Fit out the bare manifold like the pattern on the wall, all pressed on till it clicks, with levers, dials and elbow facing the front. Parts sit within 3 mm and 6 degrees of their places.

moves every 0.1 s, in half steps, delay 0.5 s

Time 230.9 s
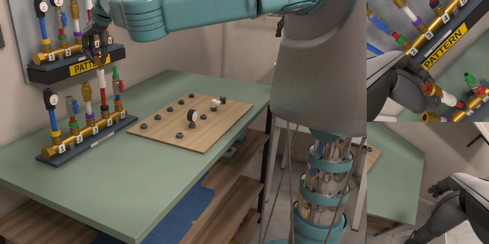C525 R606566595500600500436500577096t515488623i521606624m504606625e673568568 L433568520504600502582498443021t515474624i523438625m504439625e482524438

L502512499
L502512499
L502516499t507468488i495521491
L504520498
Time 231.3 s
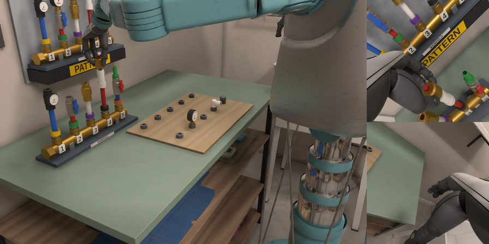C525 R606566595500600500436500577096t515488623i521606624m504606625e673568568 L433571520503600502582499443020t513474624i525439625m504439625e482525438

L504524498
L503528496
L503534496t505469488i497521491
L505538496
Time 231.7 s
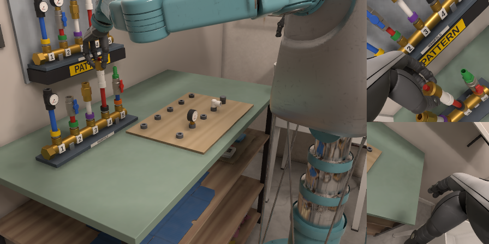C525 R606566595500600500436500577096t515488623i521606624m504606625e673568568 L433572520503600503582499443020t513474624i525439625m504439624e482525438

L505542496
L504544494
L506550493
L506554493
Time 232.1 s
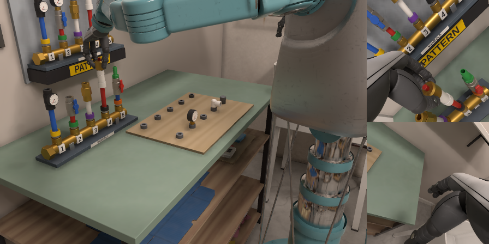C525 R606566595500600500436500577096t515488623i521606624m504606625e673568568 L433572520502600504582500443020t513474624i522438625m503439624e483525438

L495504503499500498500
L496502500496500497500
hold
hold
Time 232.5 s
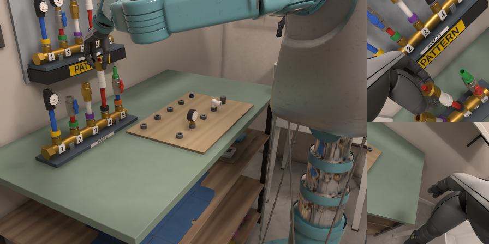C525 R606566595500600500436500577096t515488623i521606624m504606625e673568568 L433573520502600505582501443021t512474623i519438625m503439624e483526437

hold
hold
L501504497496500497500t504472491i501519493m501508497
Lt502488498i501508498m501504499
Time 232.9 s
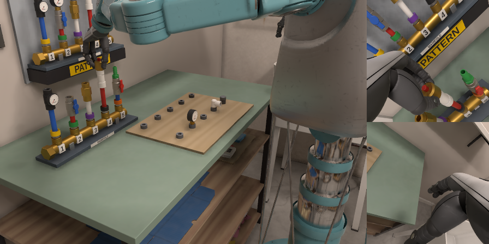C525 R605566595500600500436500577096t515488623i521606624m504606625e673568568 L433572520503600504582500442021t513475623i519438625m503439624e483526438

L501502497t500501500i499500500m500499500
L501498497i499499500
L502486499t500501500i499498500m500498500
L505470502t500502500m500498500
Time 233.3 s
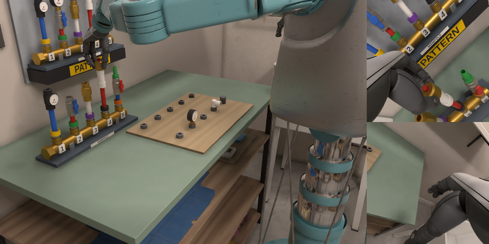C525 R606566595500600500436500577096t515488623i521606624m504606625e673568568 L433572520503600503582499442021t513475623i519438625m503439624e483526438

L532454512500498500500t500504499i499497499m500496499
L566454522t501503500i500496500m501494500
L597492536498498501500t501506500i501490500m501490499
L613534544t502506501i502490500m501489500
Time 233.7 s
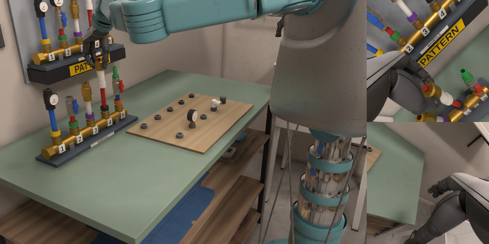C525 R606566595500600500436500577096t515488623i521606624m504606625e673568568 L433572520504600502582498442026t513477624i519435626m502437625e482525438

L619562546498496501500t501504501m501493500e502526528
L618568544
L621568545498496501500
L622570544
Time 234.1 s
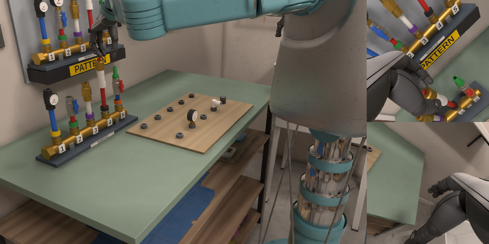C525 R606566595500600500436500577096t515488623i521606624m504606625e673568568 L446565524503600502583499444037t514481623i519429625m503429625e482524438

L621570545497496499500
L618570544497496499500e526550574
L618568544498496501500e535550579
L620568543e545552581
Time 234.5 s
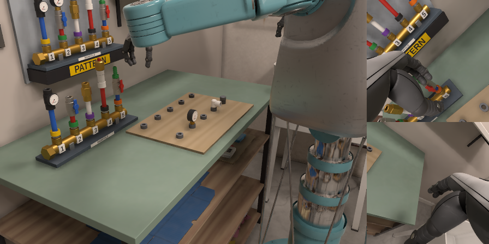C525 R606566595500600500436500577096t515488623i521606624m504606625e673568568 L471578534502600501584499446048t514485624i521422625m504422625e483531446

L620570543500496500500e555556580
L617568542500496500500e565554578
L609562539498498501500e568548570
L593554534e563538559
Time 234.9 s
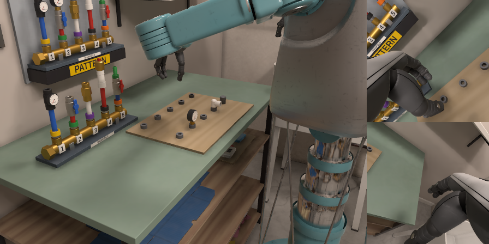C525 R606566595500600500436500577096t515488623i521606624m504606625e673568568 L496593543502600500586499448048t515485624i521422625m504422625e489542462

L567540524
L540524514500498500500
L519510507
hold
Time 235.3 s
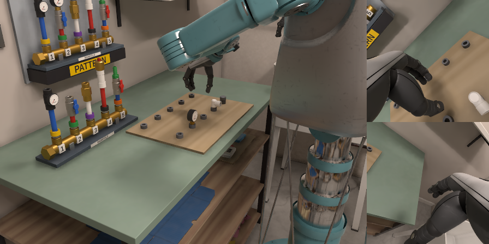C525 R606566595500600500436500577096t515488623i521606624m504606625e673568568 L521607552501600499587499450048t515485624i521422625m504422625e502553478

hold
hold
L497518499502502499500
L497534499503502501500
